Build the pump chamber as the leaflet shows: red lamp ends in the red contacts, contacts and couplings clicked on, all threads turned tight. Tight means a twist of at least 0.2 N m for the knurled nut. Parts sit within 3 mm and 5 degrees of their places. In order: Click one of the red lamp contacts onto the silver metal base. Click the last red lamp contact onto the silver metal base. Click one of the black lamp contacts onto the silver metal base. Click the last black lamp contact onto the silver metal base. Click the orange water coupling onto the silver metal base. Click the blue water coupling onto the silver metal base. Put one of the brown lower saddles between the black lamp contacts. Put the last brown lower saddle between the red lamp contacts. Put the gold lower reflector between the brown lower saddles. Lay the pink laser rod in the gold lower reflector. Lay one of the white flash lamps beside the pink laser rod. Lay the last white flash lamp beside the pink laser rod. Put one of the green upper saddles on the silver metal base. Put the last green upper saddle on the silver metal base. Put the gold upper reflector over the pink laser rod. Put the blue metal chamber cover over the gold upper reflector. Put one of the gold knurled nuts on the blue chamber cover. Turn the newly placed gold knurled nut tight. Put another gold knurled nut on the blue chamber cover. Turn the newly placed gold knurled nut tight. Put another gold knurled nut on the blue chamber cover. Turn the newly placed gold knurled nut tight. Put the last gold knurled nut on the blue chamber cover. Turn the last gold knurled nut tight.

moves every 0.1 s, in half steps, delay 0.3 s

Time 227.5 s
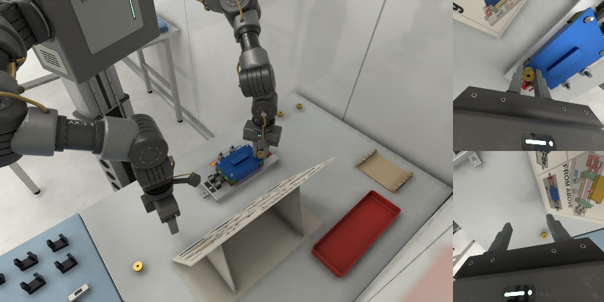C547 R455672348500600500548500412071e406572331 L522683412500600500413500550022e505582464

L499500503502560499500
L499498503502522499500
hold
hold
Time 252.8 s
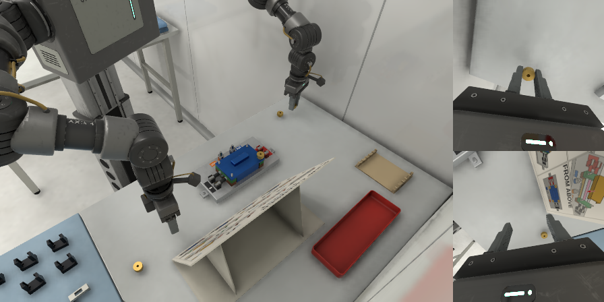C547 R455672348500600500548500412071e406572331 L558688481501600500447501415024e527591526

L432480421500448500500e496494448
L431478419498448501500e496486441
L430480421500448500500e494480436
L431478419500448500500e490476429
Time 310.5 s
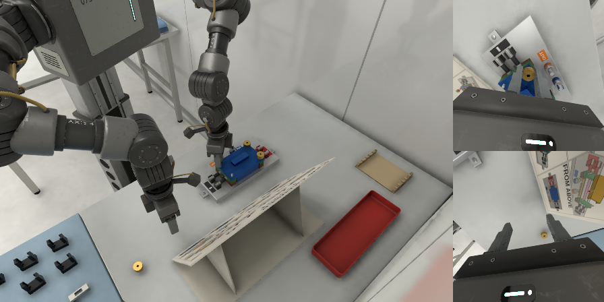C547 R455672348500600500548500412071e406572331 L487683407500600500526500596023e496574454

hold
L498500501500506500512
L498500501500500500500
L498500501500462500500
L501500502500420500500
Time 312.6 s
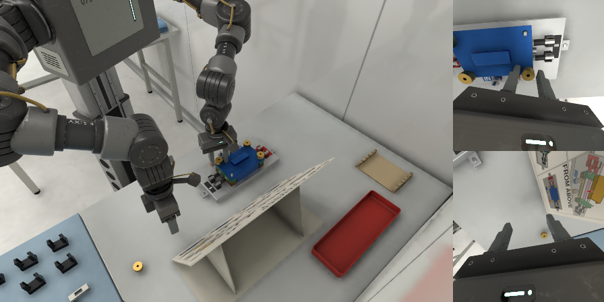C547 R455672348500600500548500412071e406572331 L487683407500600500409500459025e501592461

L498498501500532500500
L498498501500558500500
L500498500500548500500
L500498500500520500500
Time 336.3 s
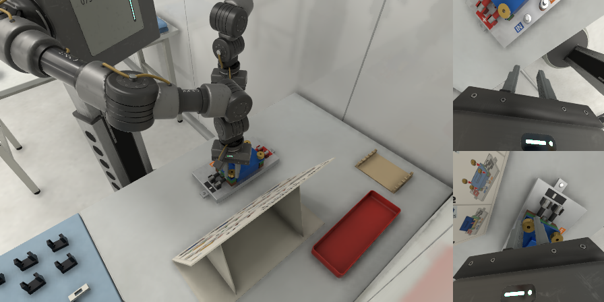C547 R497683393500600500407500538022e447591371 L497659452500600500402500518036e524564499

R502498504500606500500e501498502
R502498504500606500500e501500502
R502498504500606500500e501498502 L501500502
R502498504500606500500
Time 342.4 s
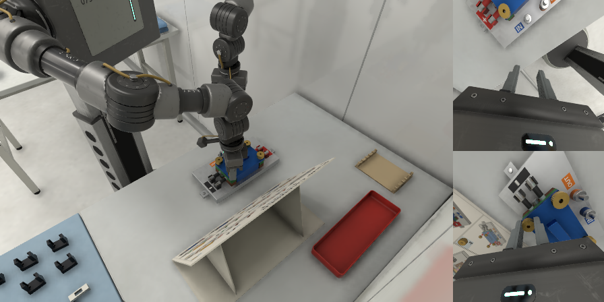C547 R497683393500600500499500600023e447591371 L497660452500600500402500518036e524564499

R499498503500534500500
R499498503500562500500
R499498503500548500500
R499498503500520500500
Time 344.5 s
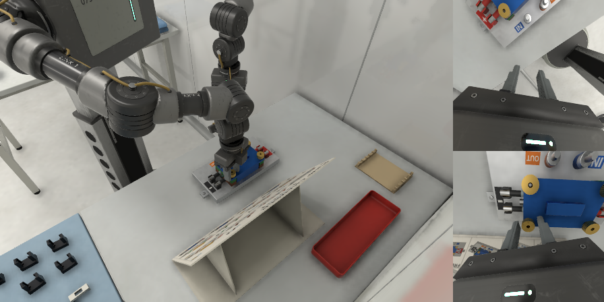C547 R498683394499600500559500581036e446596371 L497660452500600500402500518036e524564499

R500470500e503468492
R500450500e502444487
R498432501e505430488
R499424498e504420491
R499428498500502500514e501422493
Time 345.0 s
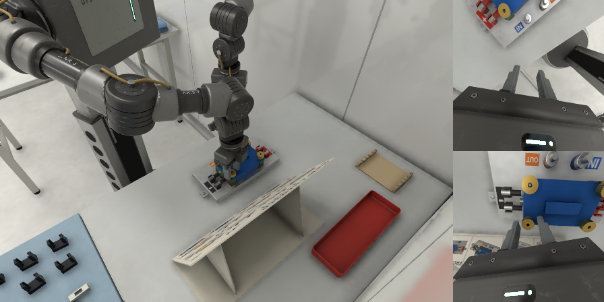C547 R498679394499600500559500581036e446589369 L497660452500600500402500518036e524564499

R498446501e499436498
R498464501500500500500e500452500
R500482500
R500494500
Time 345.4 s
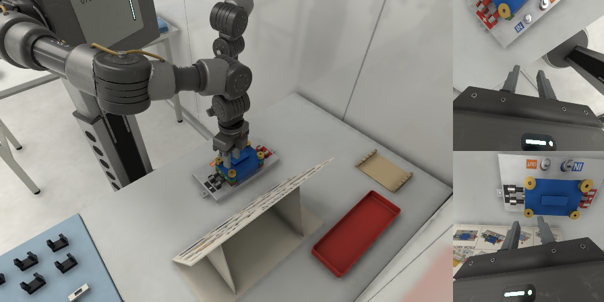C547 R497664394500600500560500580038e447574368 L497660452500600500402500518036e525564499

hold
hold
hold
hold
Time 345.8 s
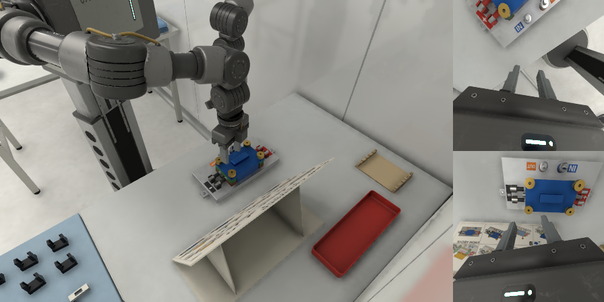C547 R497661394500600500559500581050e447570368 L497660452500600500402500518036e525564499

hold
hold
hold
hold
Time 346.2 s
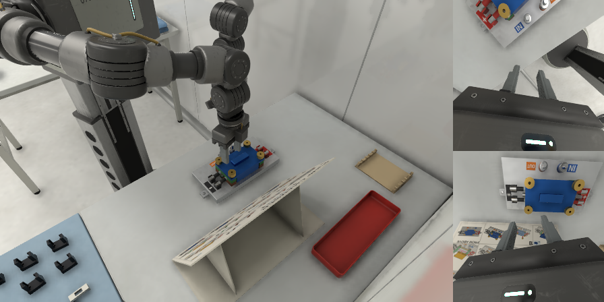C547 R497661394500600500559500581050e447570368 L497660452500600500402500518036e525564499

hold
hold
hold
hold
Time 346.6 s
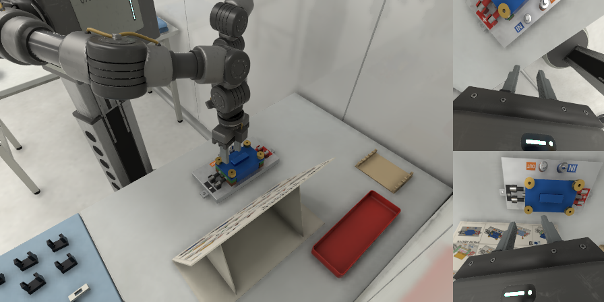C547 R497661394500600500559500581050e447570368 L497660452500600500402500518036e525564499

done
